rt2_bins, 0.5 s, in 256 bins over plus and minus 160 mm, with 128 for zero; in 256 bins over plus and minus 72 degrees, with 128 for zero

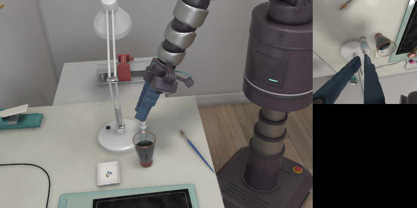R 601 -210 134, 35 -27 -90, 68 73 4, 14. Camera 1233 451 863, -59 -54 -60, -66 75 -4

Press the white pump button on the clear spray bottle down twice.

0 100 92 155 115 120 141 224
